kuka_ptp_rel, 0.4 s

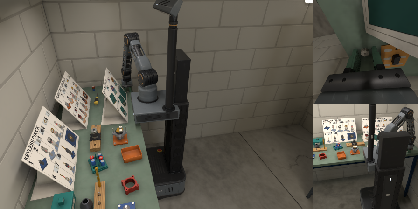R joints 70 42 118 0 20 19, 192 -363 12, 0 0 -100, 100 1 0, 32. Torso joints 583. Base. Camera 253 1312 915, -16 -83 -54, -98 19 1

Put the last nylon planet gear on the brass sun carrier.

PTP_REL {A1 0.03, A2 0.04, A3 -0.07, A4 0.04, A5 0.03, A6 -0.07}
GRIP(0.0)
